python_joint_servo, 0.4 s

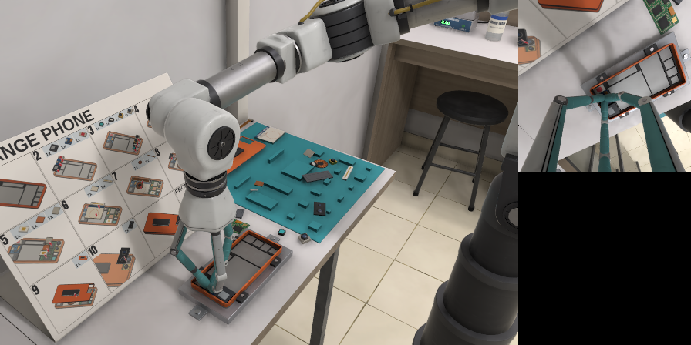R joints 68 -13 -94 64 -111 82 51, 396 264 29, 0 1 -100, -89 -46 0, 0, tips 0 -6 197, 5 3 197, -5 3 197. Torso joints 437. Base. Camera 50 680 626, 43 -70 -56, -84 -54 3
arm.servo_j([1.180, -0.221, -1.633, 1.110, -1.933, 1.423, 0.892])
arm.gripper.move(0.000)
arm.move_thumb(0.000, -0.006, 0.197)
arm.move_index(0.005, 0.003, 0.197)
arm.move_middle(-0.005, 0.003, 0.197)
torso.move(0.437)
base.move(0.000, 0.000, 0.000)

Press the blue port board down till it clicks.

arm.servo_j([1.153, -0.235, -1.650, 1.061, -1.945, 1.397, 0.867])
arm.gripper.move(0.002)
arm.move_thumb(0.000, -0.007, 0.198)
arm.move_index(0.004, 0.002, 0.197)
arm.move_middle(-0.003, 0.002, 0.197)
torso.move(0.436)
